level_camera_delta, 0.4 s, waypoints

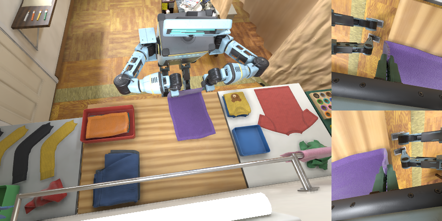R 64 940 591, -4 97 22, -18 -23 96, 4. L 295 940 635, -5 97 23, 19 23 -95, 4. Base. Camera 1835, 2 90 43, 100 -2 0

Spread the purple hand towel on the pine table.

R507507459504500500496 L508507459504500501496
